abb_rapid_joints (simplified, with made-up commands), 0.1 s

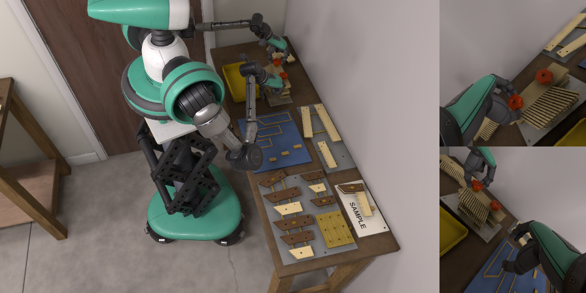R joints 22 28 -43 130 6 -99 53, 397 -78 993, 3 1 -100, 100 -5 3, 54, tips 15 12 124, 24 81 125, 6 81 125, -10 40 66, -21 39 60. L joints 44 33 -47 95 42 -67 16, 550 105 973, 0 0 -100, -90 44 0, 31, tips 15 -22 125, 24 -69 126, 6 -68 125, -9 -40 65, -21 -39 60. Torso joints 362. Base. Camera -215 -915 2033, 23 54 -81, 89 -45 -4
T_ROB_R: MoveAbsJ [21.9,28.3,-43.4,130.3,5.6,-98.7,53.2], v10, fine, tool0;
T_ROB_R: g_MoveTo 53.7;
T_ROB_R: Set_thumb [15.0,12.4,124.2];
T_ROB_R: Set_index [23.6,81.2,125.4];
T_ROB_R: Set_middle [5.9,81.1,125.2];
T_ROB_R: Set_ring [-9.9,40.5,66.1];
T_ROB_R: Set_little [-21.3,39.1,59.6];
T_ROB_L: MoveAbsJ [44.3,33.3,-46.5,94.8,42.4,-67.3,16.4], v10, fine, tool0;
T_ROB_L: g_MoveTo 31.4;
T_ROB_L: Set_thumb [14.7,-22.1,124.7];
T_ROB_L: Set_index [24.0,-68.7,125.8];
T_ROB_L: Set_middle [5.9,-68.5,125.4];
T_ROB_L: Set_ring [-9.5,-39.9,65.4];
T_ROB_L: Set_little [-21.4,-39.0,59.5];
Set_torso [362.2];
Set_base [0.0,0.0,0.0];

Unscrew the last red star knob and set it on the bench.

T_ROB_R: g_MoveTo 54.1;
T_ROB_R: Set_thumb [15.3,12.7,124.2];
T_ROB_R: Set_index [23.6,81.4,125.4];
T_ROB_R: Set_middle [5.9,80.8,125.4];
T_ROB_R: Set_ring [-10.0,40.8,66.1];
T_ROB_R: Set_little [-20.7,38.6,59.7];
T_ROB_L: MoveAbsJ [44.3,33.3,-46.5,94.7,42.4,-67.3,16.3], v10, fine, tool0;
T_ROB_L: g_MoveTo 14.2;
T_ROB_L: Set_thumb [16.7,-39.1,119.7];
T_ROB_L: Set_index [23.0,-59.4,122.6];
T_ROB_L: Set_middle [6.2,-61.4,122.1];
T_ROB_L: Set_ring [-9.5,-39.7,62.6];
T_ROB_L: Set_little [-20.4,-39.0,56.6];
Set_base [-0.1,0.0,0.0];
